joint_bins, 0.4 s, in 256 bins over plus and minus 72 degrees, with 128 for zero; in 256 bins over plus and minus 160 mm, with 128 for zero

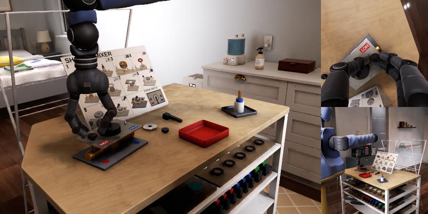R joints 91 2 -98 75 -82 3 122, 790 178 104, 2 2 -100, 76 65 3, 26, tips 0 -25 176, 15 23 178, -15 24 178. Torso joints 744. Camera 233 694 420, 50 -80 -33, -85 -52 -4

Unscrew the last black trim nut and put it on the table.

131 127 121 129 134 132 167 44 128 128 128 128 128 128 128 128 128 128
